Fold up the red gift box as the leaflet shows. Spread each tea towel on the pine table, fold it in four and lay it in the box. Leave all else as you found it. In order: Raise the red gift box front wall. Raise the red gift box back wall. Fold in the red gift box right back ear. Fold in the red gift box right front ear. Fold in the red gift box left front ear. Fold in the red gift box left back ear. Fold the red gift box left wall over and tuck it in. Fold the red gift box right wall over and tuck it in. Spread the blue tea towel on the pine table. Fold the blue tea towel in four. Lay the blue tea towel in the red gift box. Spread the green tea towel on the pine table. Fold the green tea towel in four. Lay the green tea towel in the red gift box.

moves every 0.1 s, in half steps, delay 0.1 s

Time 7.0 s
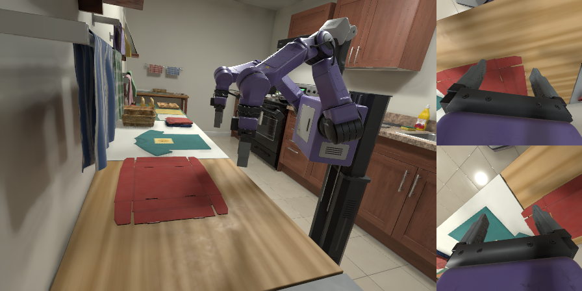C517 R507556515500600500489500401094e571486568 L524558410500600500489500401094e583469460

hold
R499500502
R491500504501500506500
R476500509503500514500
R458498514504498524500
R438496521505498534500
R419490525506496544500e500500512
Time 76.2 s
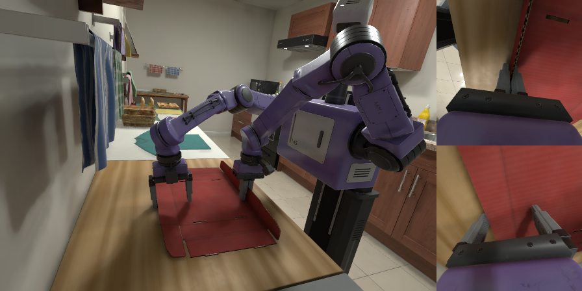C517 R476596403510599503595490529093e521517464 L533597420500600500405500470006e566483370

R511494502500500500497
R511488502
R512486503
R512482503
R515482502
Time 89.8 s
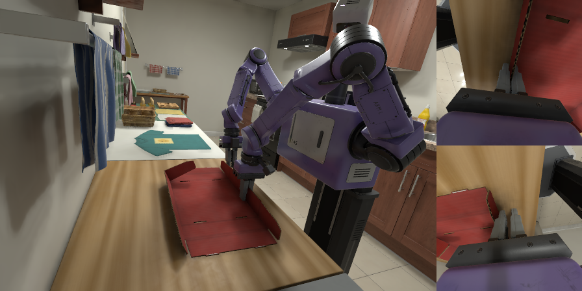C517 R524591472508597475595500530013e544478539 L533597421500600500405500470006e566483370

hold
R498502499
R494502499
R478504494
R462502489
R453502485
R454502483
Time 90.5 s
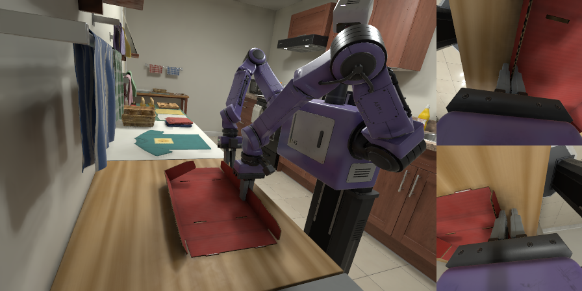C517 R521592470508597475595500530013e541480538 L533597421500600500405500470006e567483370

R456502480
R458500477e471514487
R460500470e471514482
R464500464
R469500455
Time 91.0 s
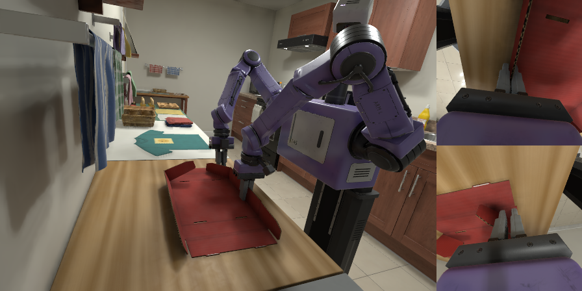C517 R512592466508597475595500530013e535483534 L533597421499600500405500470006e567483370

R475500449
R483500447
R491500445
R497500451
R501500456
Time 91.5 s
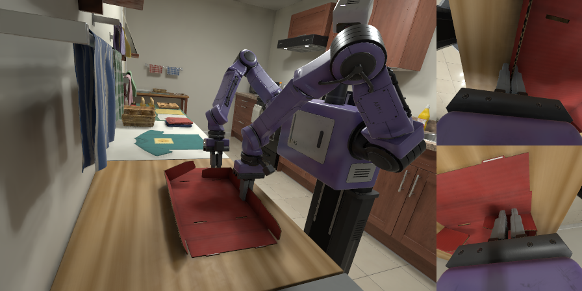C517 R508592456508597476595500530013e530483525 L533597421499600500405500470006e567483371

R505500461
R511498460
R515500460
R522500460
R529500464
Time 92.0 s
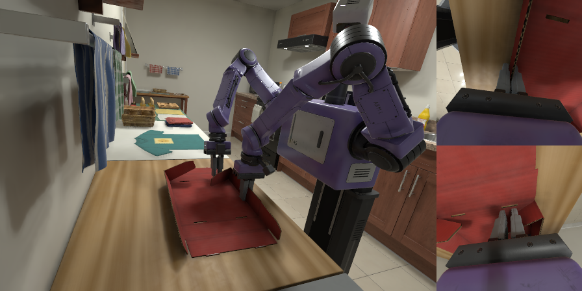C517 R510592447508597475595500530013e528482518 L533597421499600500405500470006e567483371

R536500468
R540500473
R540500477
R528500485
R516500493
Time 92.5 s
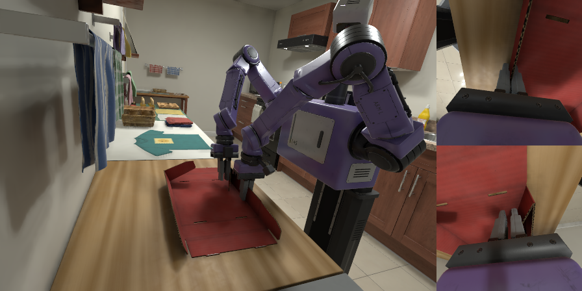C517 R517592441508597475595500530013e530479511 L533597421499600500405500470006e567483371

hold
hold
hold
R480498509
R463496517
